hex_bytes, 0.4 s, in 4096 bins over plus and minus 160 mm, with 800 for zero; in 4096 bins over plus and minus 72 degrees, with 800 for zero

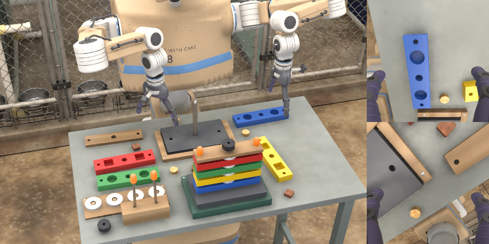R -102 1229 1511, 0 100 0, -89 0 46, 126, tips 0 -74 146, 0 74 147. L 323 1213 1575, -1 100 0, 26 0 -97, 126, tips 0 73 146, 0 -73 147. Base. Camera 2168, -1 64 77, 100 1 0

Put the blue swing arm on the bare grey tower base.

8008008008008008000008008008008008008007667B98807F57198023E78007768048008BE805800800800
